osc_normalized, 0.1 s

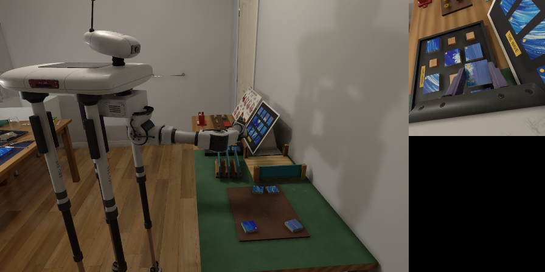R 630 538 75, -16 73 -67, 98 21 0, 49. Base. Camera 781 -1005 725, -21 90 -38, 97 22 -2

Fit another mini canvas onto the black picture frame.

[-0.004, 0.005, -0.009, 0.003, 0.001, 0.017, 0.29, 0.000, 0.000, 0.000]
